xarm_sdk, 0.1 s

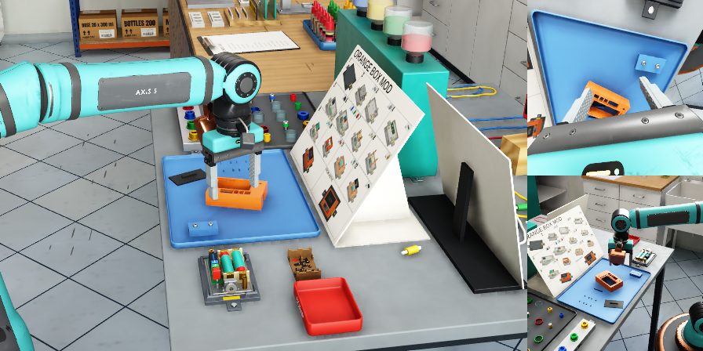R 463 223 78, 0 -1 -100, -90 -44 0, 83. Camera 354 -1066 756, 11 89 -45, 99 -12 1
arm.set_servo_cartesian([462.9, 223.3, 77.8, 179.9, -0.3, -63.8])
arm.set_gripper_position(640)

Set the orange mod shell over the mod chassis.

arm.set_servo_cartesian([468.8, 259.6, 77.6, 179.9, 0.2, -42.8])
